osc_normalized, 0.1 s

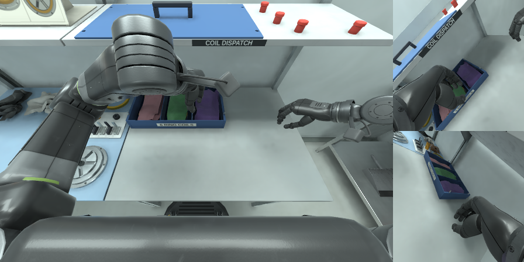R 383 -337 173, 15 15 -98, 69 69 21, 12, tips 15 33 125, 21 60 126, 4 60 125, -12 61 122, -27 63 109. L 355 3 304, 10 -4 -99, -94 33 -11, 23, tips 15 -28 124, 21 -66 126, 4 -66 125, -12 -67 121, -28 -68 109. Base. Head 0 54. Camera 82 -2 575, 55 0 -83, 0 -100 0

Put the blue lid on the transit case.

[0.000, 0.000, 0.000, 0.000, 0.000, 0.000, 0.75, 0.000, 0.000, 0.000, 0.000, 0.000, 0.000, 0.000, 0.000, 0.000, 0.000, 0.000, 0.000, 0.000, 0.000, 0.000, -0.006, 0.014, 0.119, 0.007, 0.013, 0.058, 0.50, 0.000, 0.000, 0.000, 0.000, 0.000, 0.000, 0.000, 0.000, 0.000, 0.000, 0.000, 0.000, 0.000, 0.000, 0.000, 0.000, 0.000, 0.000, 0.000, 0.000]
